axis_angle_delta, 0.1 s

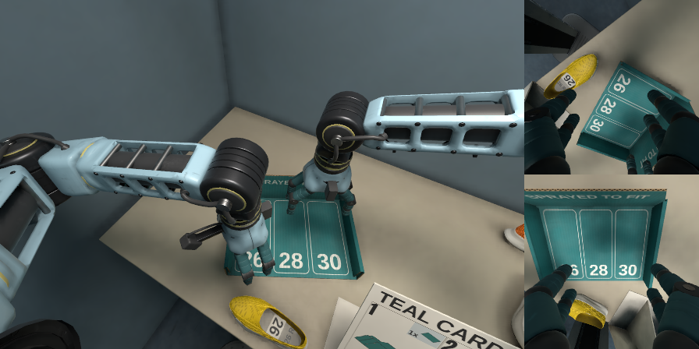R 426 -62 181, 0 0 -100, 13 -99 0, 99, tips 18 -58 131, 19 57 131, -19 57 131, -19 -57 131. L 302 70 189, 1 1 -100, 82 57 1, 90, tips 19 53 131, 19 -53 131, -19 -53 131, -19 53 131. Base. Head 9 52. Camera 128 12 644, 61 9 -79, 15 -99 0

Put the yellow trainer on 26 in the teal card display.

right position: 0.0 0.0 0.0; gripper: 9.9; thumb: 0.0 0.0 0.0; index: 0.0 0.0 0.0; middle: 0.0 0.0 0.0; ring: 0.0 0.0 0.0
left position: -3.5 -3.0 0.5; rotation: -0.01 0.03 -1.00 20.5; gripper: 9.0; thumb: 0.0 0.0 0.1; index: 0.0 0.0 0.0; middle: 0.0 0.0 0.0; ring: 0.0 0.0 0.0
base: 0.0 0.0 0.0
